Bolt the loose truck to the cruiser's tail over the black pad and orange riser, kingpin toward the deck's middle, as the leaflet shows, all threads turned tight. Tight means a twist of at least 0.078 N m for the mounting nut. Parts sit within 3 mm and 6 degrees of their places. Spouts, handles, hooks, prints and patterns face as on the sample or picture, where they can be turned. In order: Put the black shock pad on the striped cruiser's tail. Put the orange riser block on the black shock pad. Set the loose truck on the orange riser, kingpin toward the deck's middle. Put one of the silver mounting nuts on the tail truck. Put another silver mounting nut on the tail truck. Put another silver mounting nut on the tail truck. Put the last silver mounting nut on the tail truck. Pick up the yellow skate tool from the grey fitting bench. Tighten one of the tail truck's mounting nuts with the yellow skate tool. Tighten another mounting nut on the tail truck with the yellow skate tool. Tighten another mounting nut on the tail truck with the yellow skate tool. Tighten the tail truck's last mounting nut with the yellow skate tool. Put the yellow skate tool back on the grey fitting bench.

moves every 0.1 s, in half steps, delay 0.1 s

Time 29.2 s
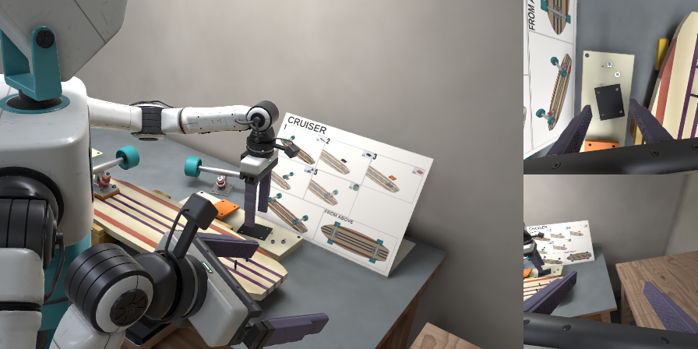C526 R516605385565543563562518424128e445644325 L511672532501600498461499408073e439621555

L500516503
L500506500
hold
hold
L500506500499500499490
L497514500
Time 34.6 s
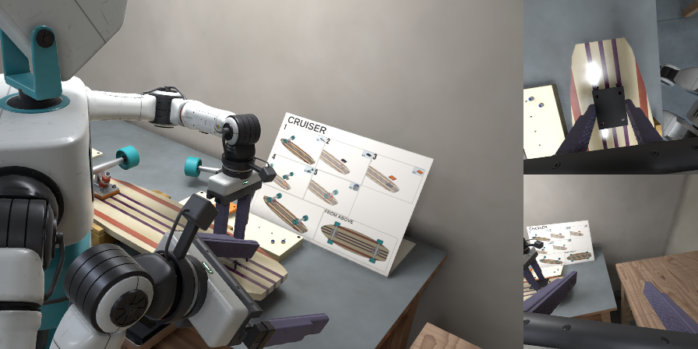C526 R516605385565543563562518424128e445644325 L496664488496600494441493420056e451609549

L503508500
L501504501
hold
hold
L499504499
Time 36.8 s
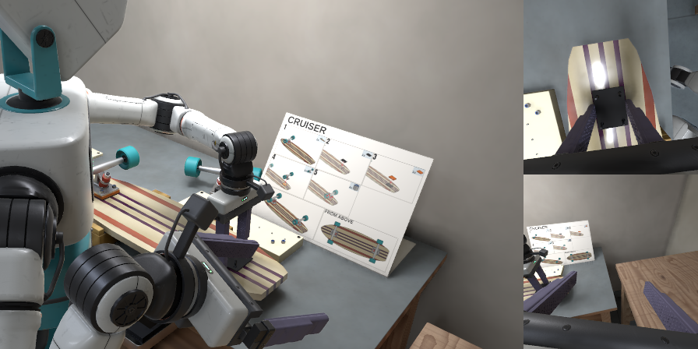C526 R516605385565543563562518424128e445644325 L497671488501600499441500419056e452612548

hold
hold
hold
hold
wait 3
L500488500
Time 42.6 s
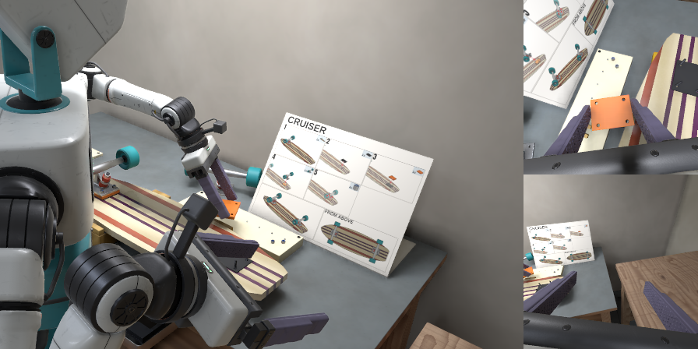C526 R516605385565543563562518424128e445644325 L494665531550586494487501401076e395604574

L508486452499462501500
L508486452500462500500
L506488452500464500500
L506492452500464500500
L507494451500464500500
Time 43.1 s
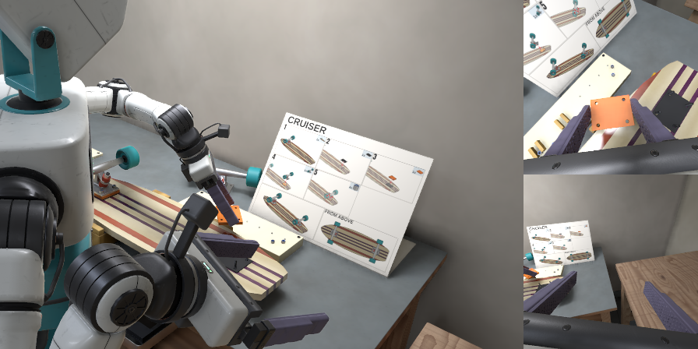C526 R516605385565543563562518424128e445644325 L496661518549586511521500402076e414613570

L506494449500462500500e599524446
L506496449499462501500e595508445
L506496449500464500500e591496443
L503498449500464500500e586490437
L504498448500464500500e579486435
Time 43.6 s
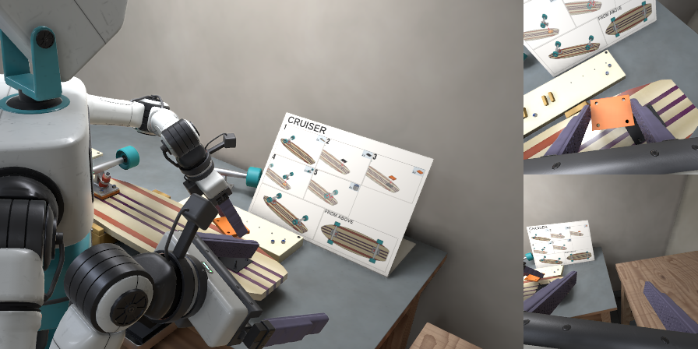C526 R516605385565543563562518424128e445644325 L497660505543586527553501415076e440617557

L504500448500464500500e573474435
L503500449500464500500e567458437
L503500455499468499500e556452442
L504502462499474499500e541464450
L501512477499484501500e523478469
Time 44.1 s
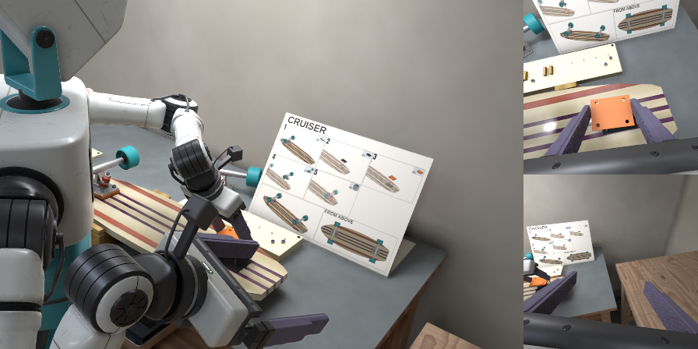C526 R516605385565543563562518424128e445644325 L499660491532586540577501437076e460609539

L499518490499494501500e508490491
L500514497e500498500
hold
hold
hold
L500502500
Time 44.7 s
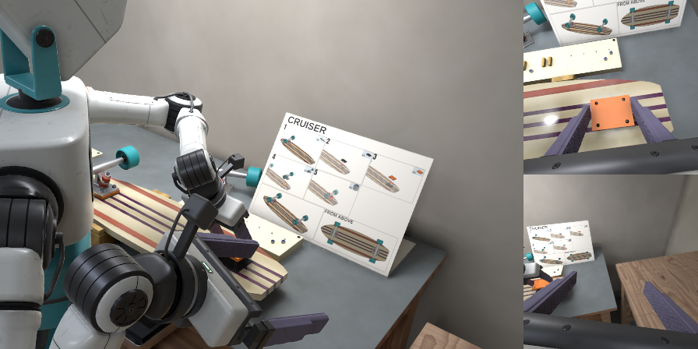C526 R516605385565543563562518424128e445644325 L499663489530586541580501441076e463606535

L500506500e503486500
L500508500500498500500e504480499
L500508500e503484500
L500508500e501488501
Le501488501
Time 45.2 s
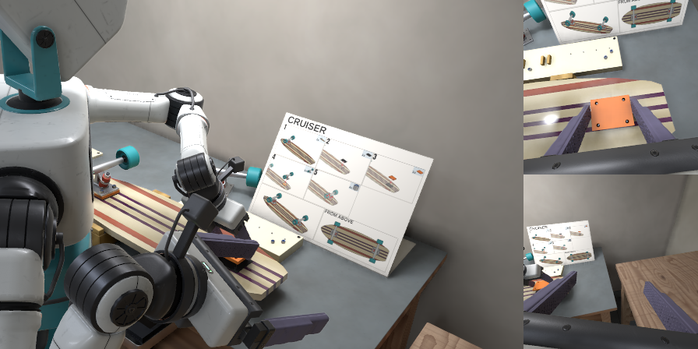C526 R516605385565543563562518424128e445644325 L499665489529586541581501441076e463603535

L500502500
hold
hold
hold
L500504500e501492499
L500508500e501488501
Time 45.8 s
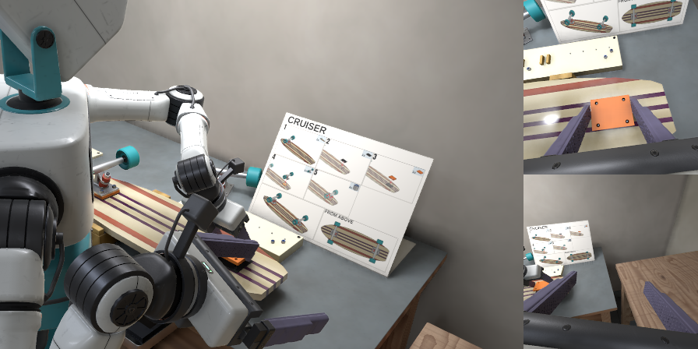C526 R516605385565543563562518424128e445644325 L499665489529586541581501441076e463602535

L500512500e501488501
L500516500e503490495
L500514500e503490495
L500510500e501492499
L500506500e501492499
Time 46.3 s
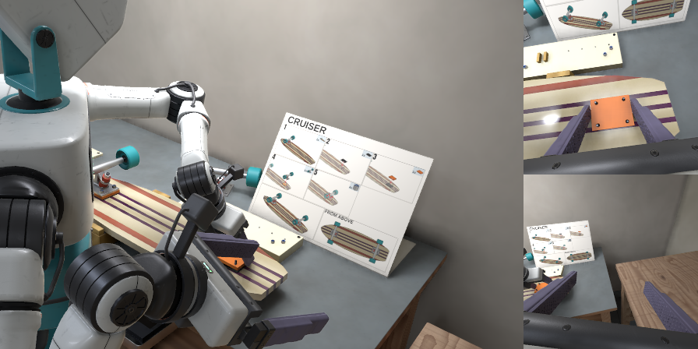C526 R516605385565543563562518424128e445644325 L499669489529586541581501441076e464599534

hold
hold
hold
L500500500500500500514
hold
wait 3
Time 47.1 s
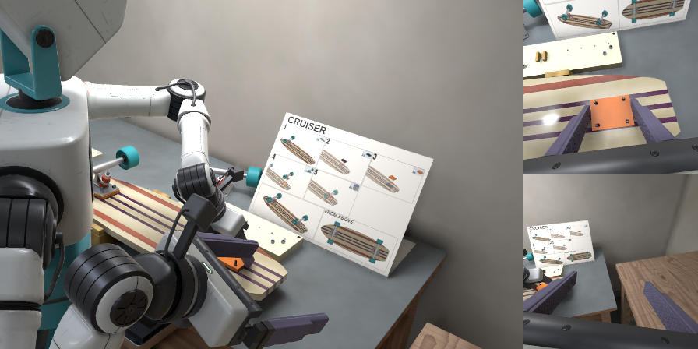C526 R516605385565543563562518424128e445644325 L499669489529586541581501441076e464598534

hold
L500494500
L499482501e501480499
L498472510501504501492e498462507
L496466522501506504500e489448521
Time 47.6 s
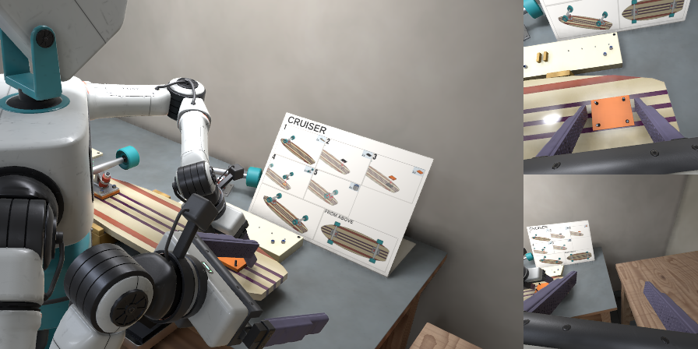C526 R516605385565543563562518424128e445644325 L499668489529586541581501441090e464596534

L493468546504512510500e477450537
L490476576508520515500e460462557
L486480596509524519500e445472570
L484480602510524520500e436474573
L487482603510526520500e432476565
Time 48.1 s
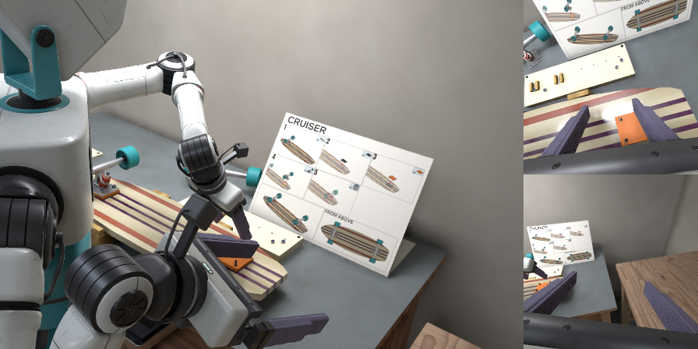C526 R516605385565543563562518424128e445644325 L496660505526587541571512430082e456585546

L485484604510526520500
L485488604510526520500
L484494605511528522500
L485498604513528521500
L485504604512526519500
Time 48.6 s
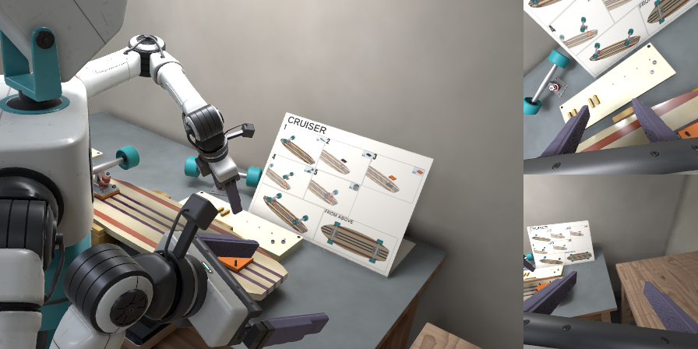C526 R516605385565543563562518424128e445644325 L492656533520588543547530417082e436581563

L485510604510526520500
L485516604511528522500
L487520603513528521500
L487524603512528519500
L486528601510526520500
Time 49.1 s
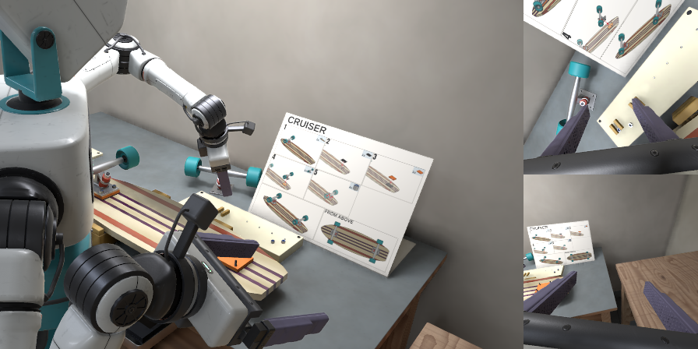C526 R516605385565543563562518424128e445644325 L489660562515587548518545413082e419584571

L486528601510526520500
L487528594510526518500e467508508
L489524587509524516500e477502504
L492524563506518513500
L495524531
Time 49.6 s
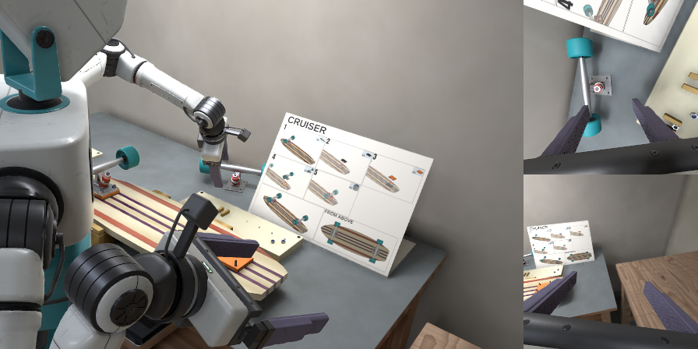C526 R516605385565543563562518424128e445644325 L485667588511585552488553416082e409587574

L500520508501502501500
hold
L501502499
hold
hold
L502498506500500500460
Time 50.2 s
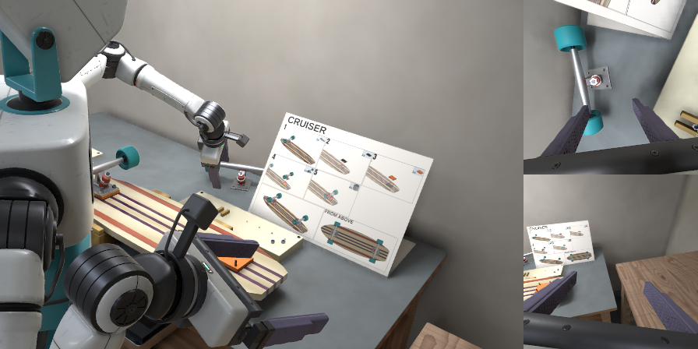C526 R516605385565543563562518424128e445644325 L484671592511584553484554417082e409588574

L509496516500498500460
L519494531497498500460
L526492541496498501500
L528490547496496501500
L528490547497496500478
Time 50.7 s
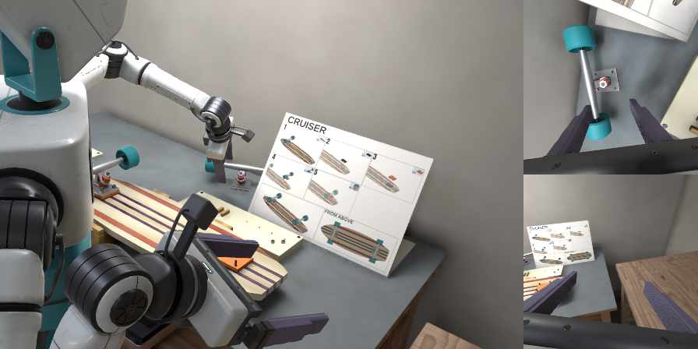C526 R516605385565543563562518424128e445644325 L488670598510585552484552416061e412588573

L521492535497498500500
L511494522499498499500
L505498509
L503500503
hold
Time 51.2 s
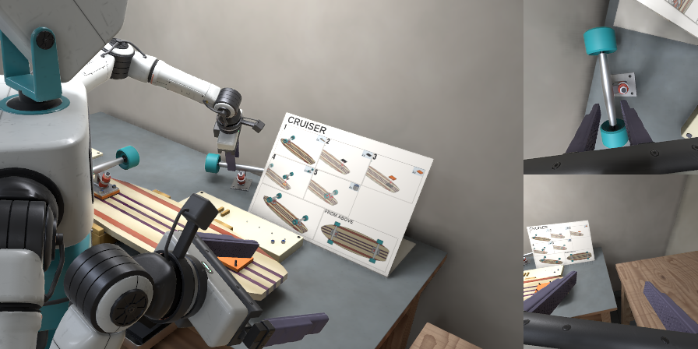C526 R516605385565543563562518424128e445644325 L493668606508586550487550415039e416587573

hold
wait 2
L500506506499500501500
L501514510
L501522513
L502524514
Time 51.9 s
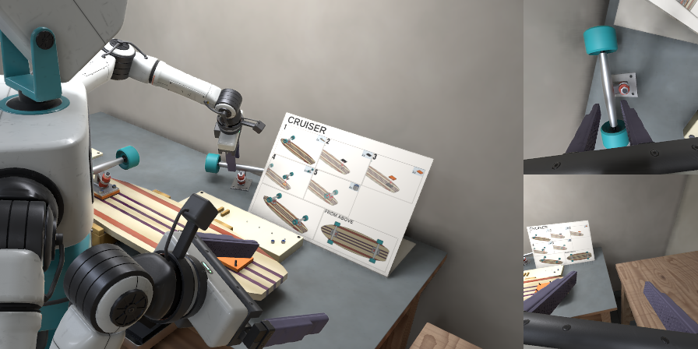C526 R516605385565543563562518424128e445644325 L493670607508587549487550414039e416588572

L502522514
L502518509
L500510506
hold
L500500500
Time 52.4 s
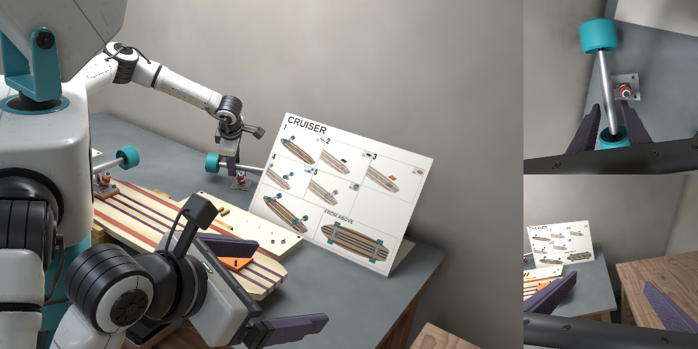C526 R516605385565543563562518424128e445644325 L493675610508587549486550414039e418590572

L500500500500500500461
hold
hold
hold
hold
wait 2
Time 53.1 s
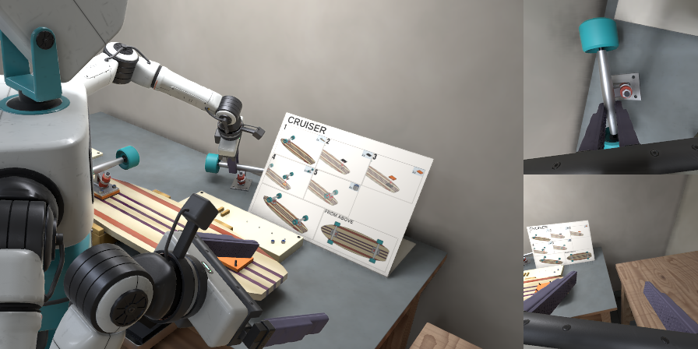C526 R516605385565543563562518424128e445644325 L493675610508586550487550415017e418590572

hold
L496488501
L489478502
L482464500499504499500
L473454494499510499500
L461454481501518499500
L452460467501528499500
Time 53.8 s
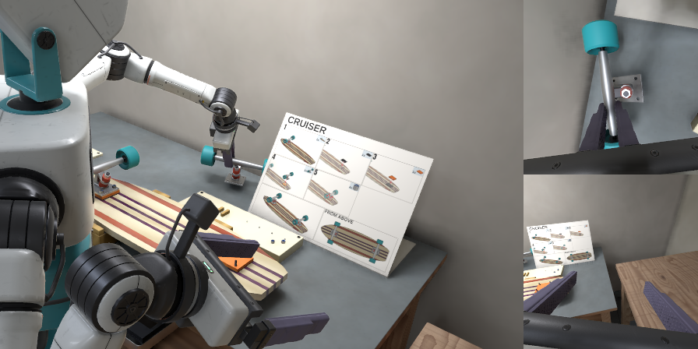C526 R517605385565543563562518424128e445644325 L489669610509587548483549415017e411588574

L447464461501534499500
L447464459499536499500
L452464455500536500500
L459466451500536500500
L475470448500536500500
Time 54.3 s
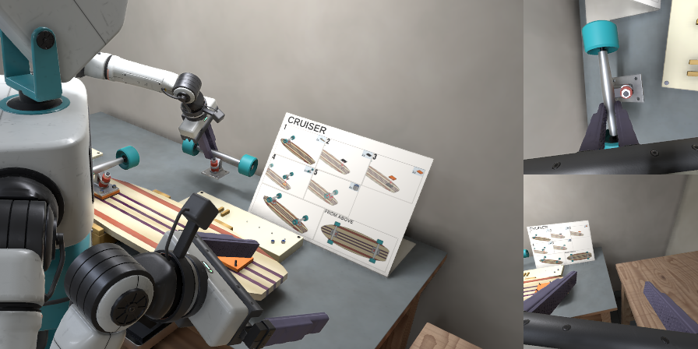C526 R516605385565543563562518424128e445644325 L475660600524587544458550424016e384591574

L488472444499536499500
L502474439499536499500
L514476434500536500500
L528480429501536499500
L541484426499536499500
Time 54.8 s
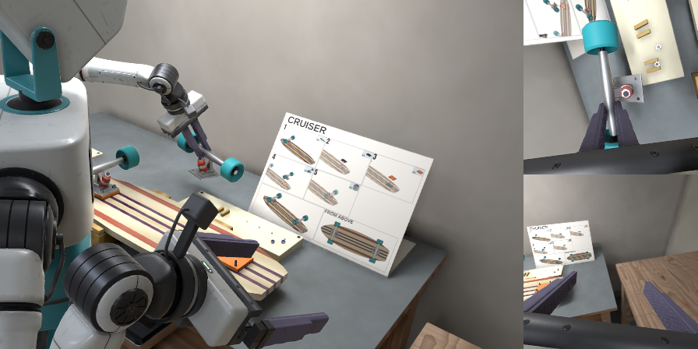C526 R516605385565543563562518424128e445644325 L473653584537587533435550443016e373595572

L550484424499536499500
L553484421499536499500
L550486418499538499500e544478507
L547488418499538499500e547474504
L543488416499536499500e547474504
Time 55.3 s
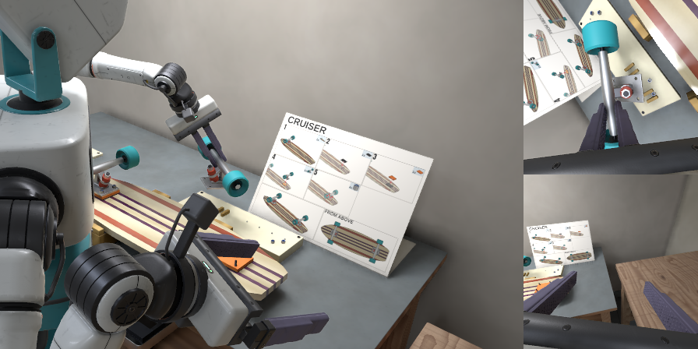C526 R516605385565543563562518424128e445644325 L486650563547587518419550469016e382591574

L538490416500536500500
L533490414499536499500
L529492412499536499500
L525492411499536499500
L521494406499536499500
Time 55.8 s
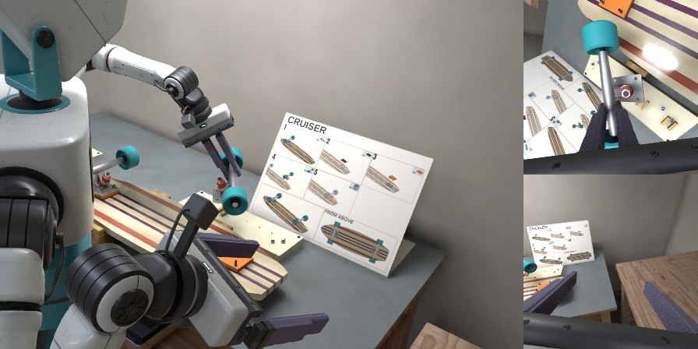C526 R516605385565543563562518424128e445644325 L496648540550587501414550498016e396585575

L518496406499536499500e550478493
L513496406500536500500
L513496406500538500500
L513496406497538500500
L511496407497536500500
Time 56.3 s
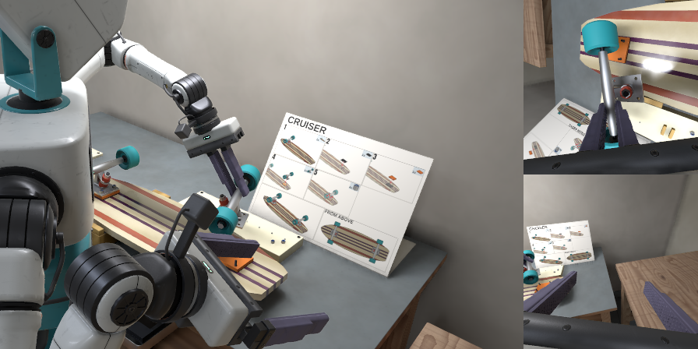C526 R516605385565543563562518424128e445644325 L501647515548587485418550528016e411580573

L509496411499534499500e558482478
L509502425499528499500
L505508445497522500500
L502514472499512501500
L500518492
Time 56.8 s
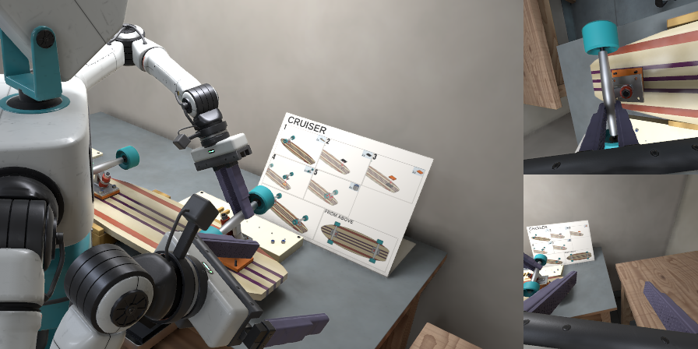C526 R516605385565543563562518424128e445644325 L503649493541586471430550550016e426577568

L499512499
hold
hold
L501498499499500501500
L503502497
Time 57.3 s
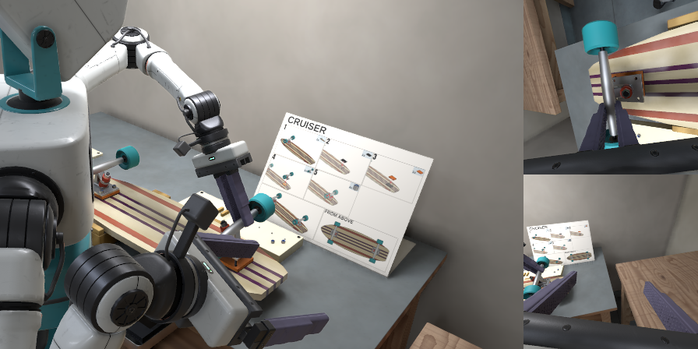C526 R516605385565543563562518424128e445644325 L504652492540587470430550551016e427578567

L502504496500500503500
L502504496500500503500
L503506495500500503500
L502508496500500503500
hold
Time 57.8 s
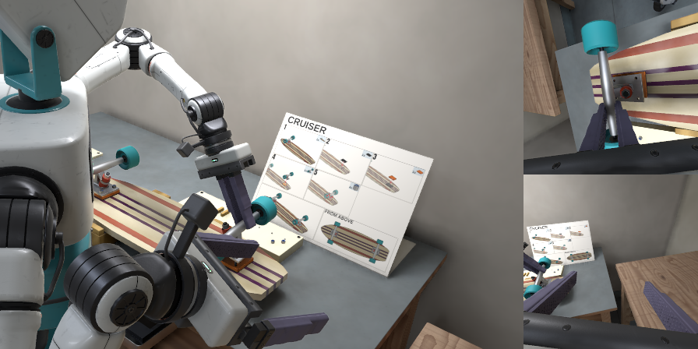C526 R516605385565543563562518424128e445644325 L505652491539587469429549551016e429579566

hold
L499508499503500503500
L500510500505502503500
L499516499
L497520500505500503500
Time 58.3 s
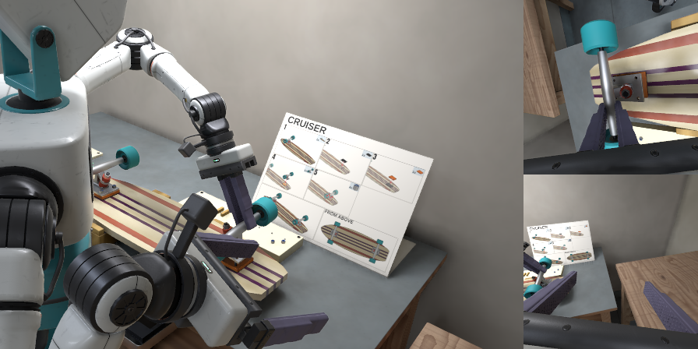C526 R516605385565543563562518424128e445644325 L505652491538587470430549552016e430579566

L497522503
L499510501
L497506503
L499508501
hold
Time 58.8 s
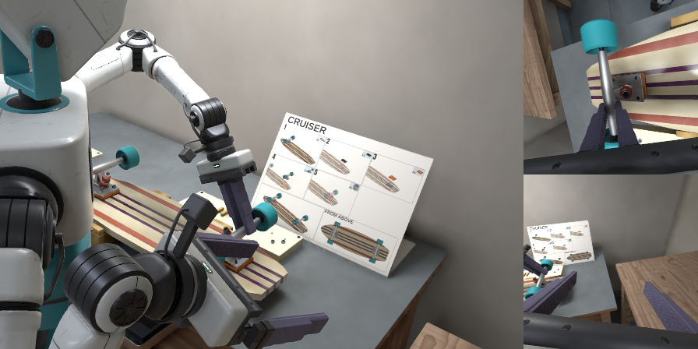C526 R516605385565543563562518424128e445644325 L505655490537588470429548552016e431579565

hold
L497508503500500500500
L497508503497500497500
L497510503495500494500
L497510503493500493500
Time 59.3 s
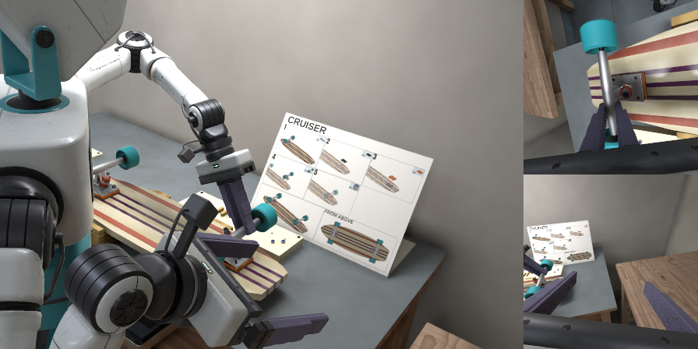C526 R516605385565543563562518424128e445644325 L505656491539586468430551551016e430581566

L496510504493502493500
L496508504493502493500
L496510504495500494500
L497508503496500498500
L499508501499500501500
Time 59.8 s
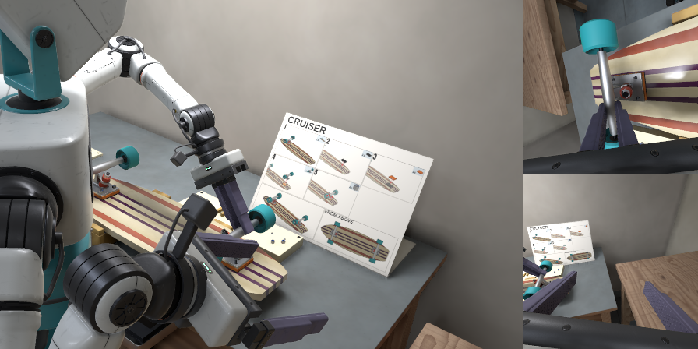C526 R516605385565543563562518424128e445644325 L504657492546580461436560547016e423585570

hold
hold
L499510501501500501515
hold
hold
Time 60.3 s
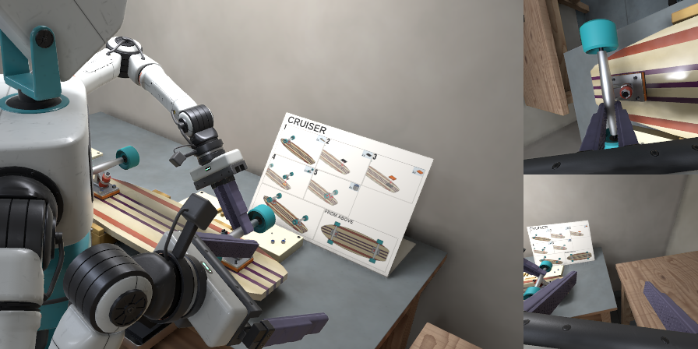C526 R516605385565543563562518424128e445644325 L504657492547579460436561547016e422586571

hold
hold
hold
L500498500
L496490504
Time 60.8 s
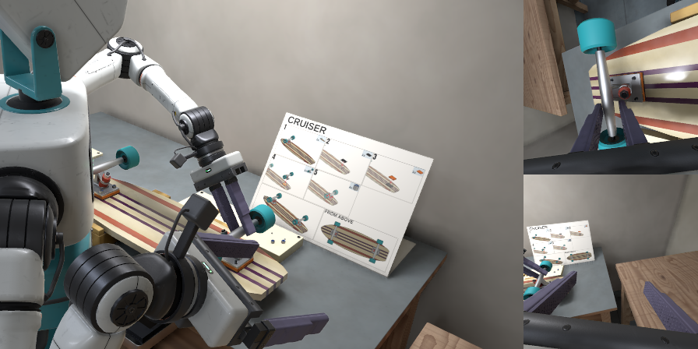C526 R516605385565543563562518424128e445644325 L504658492546580461435560547031e422586570

L490482509
L485468513
L483454517500500500486
L493440525503504503500e477474502
L506436534508508506500
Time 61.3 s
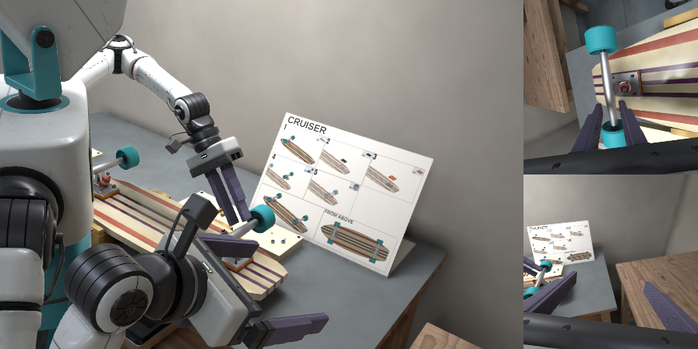C526 R516605385565543563562518424128e445644325 L501650495545580461435560547031e416584572

L533460546515512511500
L555488556520516514500
L563506559523520517500
L560512556523520517500
L552522550525520516500
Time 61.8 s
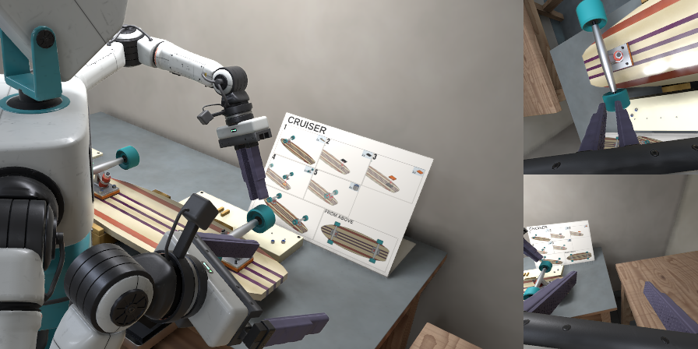C526 R516605385565543563562518424128e445644325 L512643509529590469437543565017e425578568

L541536543525520516500
L529552536525520516500e565502458
L518566527525520516500e559506458
L507578517525520513500e553514461
L499588511525518513500
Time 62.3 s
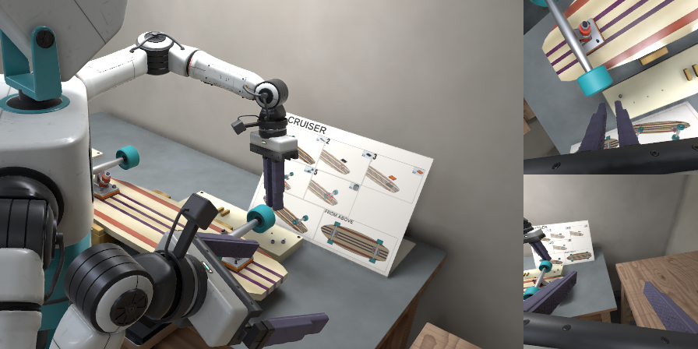C526 R516605385565543563562518424128e445644325 L521656518510598486448517583017e444578557

L497586508522518513500
L497576505519516512500
L497554503511508506500
L499534501504502502500
L501516501
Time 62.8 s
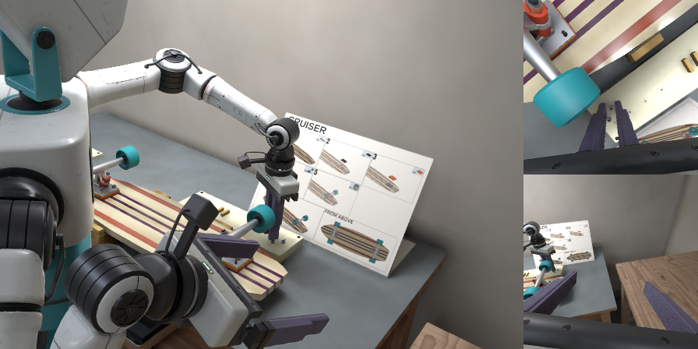C526 R517605385565543563562518424128e445644325 L520675520499600501458499591017e454585548

hold
hold
hold
L500504500499500499500
L500508500
L499512499499500499500
